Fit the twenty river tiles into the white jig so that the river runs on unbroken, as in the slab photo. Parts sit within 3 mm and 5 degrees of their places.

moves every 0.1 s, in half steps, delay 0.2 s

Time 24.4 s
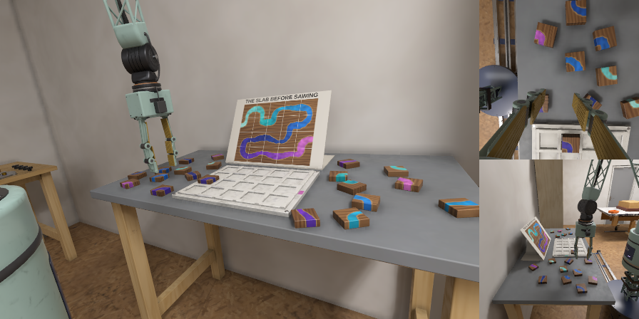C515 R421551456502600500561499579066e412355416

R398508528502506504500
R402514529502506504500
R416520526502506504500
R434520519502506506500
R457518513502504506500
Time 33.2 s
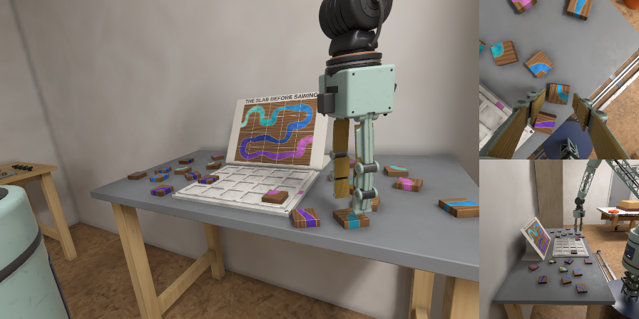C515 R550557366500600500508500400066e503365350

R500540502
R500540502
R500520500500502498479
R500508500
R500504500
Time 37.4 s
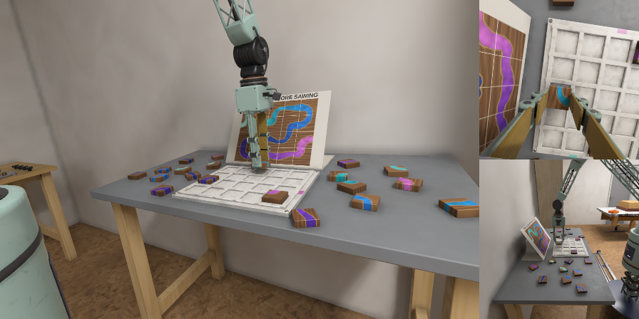C515 R511556455500600500450500414050e471371406

R500524500
R498518500
R500512500
R500508500500500500515
hold
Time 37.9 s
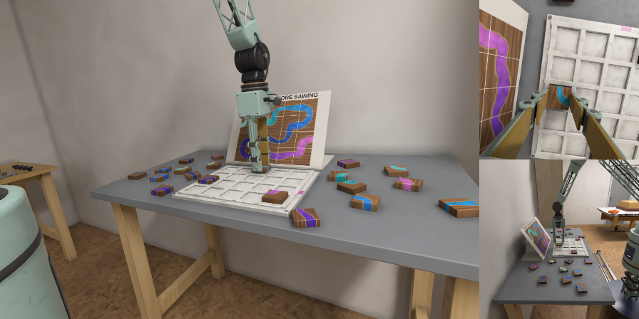C515 R511561455500600500450500414050e473375409

hold
hold
hold
hold
R500480500
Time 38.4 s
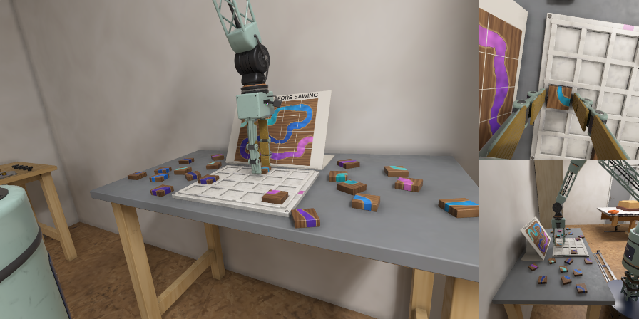C515 R511561455500600500450500414066e473375409

R496460502
R483452507
R469460516500498500500
R450474524498496500500
R434490529498494500500
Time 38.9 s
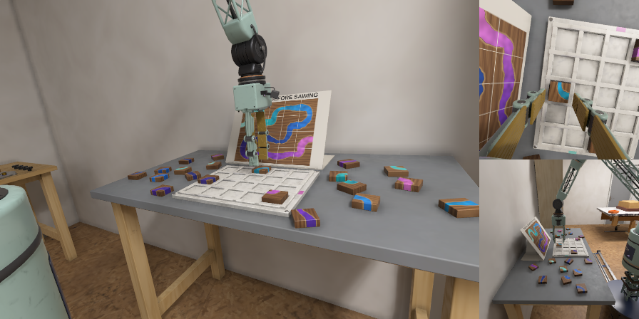C515 R508552456500600501450501413066e468368406

R421500538500494500500
R415500540500494502500
R411500539500494502500
R411502541500494502500
R411500539502494502500
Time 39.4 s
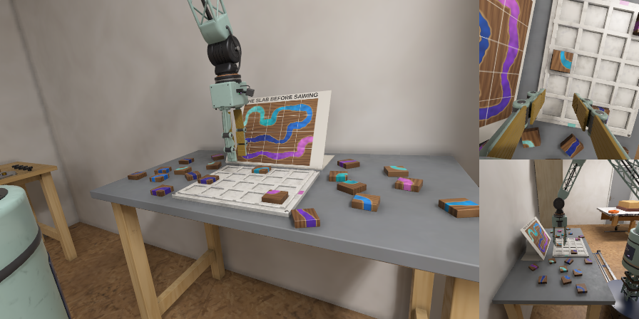C515 R486551466501600500455500411066e454366413

R411500541502494502500
R411500539502494504500
R411500539500494504500
R413500540500494502500
R411502541502494502500
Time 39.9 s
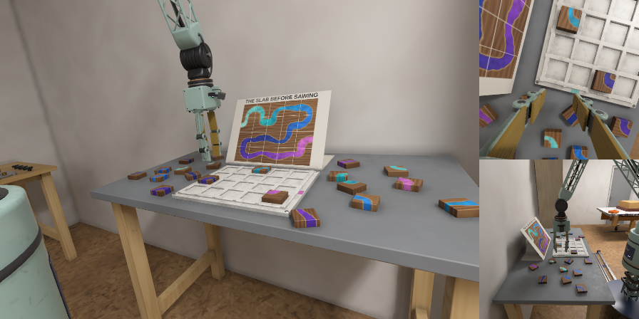C515 R462551477501600500460500408066e438365420

R411508541502494504500
R415514540502494504500
R427520535
R442518526502496502500
R463516517
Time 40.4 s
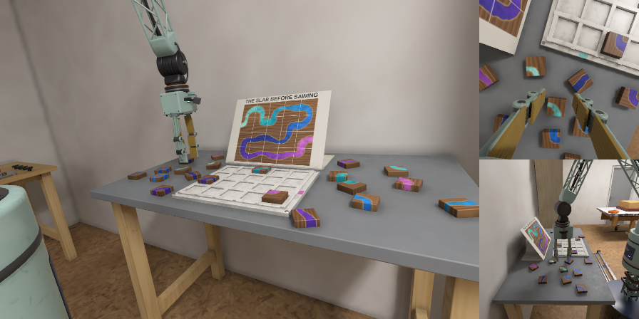C515 R438553487501600499464500407066e423368428

R477514510502498504500
R492508505
hold
hold
hold
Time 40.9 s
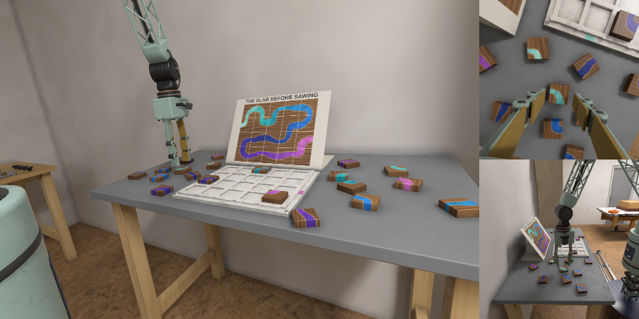C515 R432556490500600500466500406066e420371431

hold
R500522500
R502540500
R502540500
R500520498500500500479
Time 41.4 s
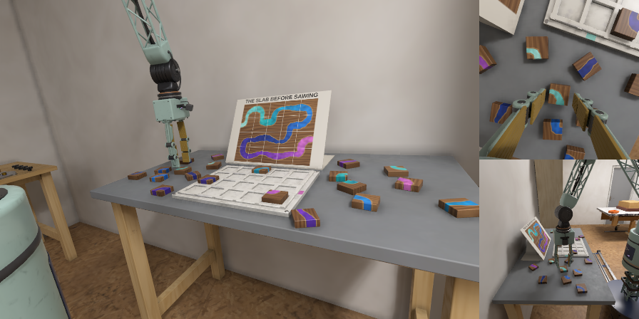C515 R433561490500600500466500406066e421373433

R500508500
R500504500
R500502500
hold
hold
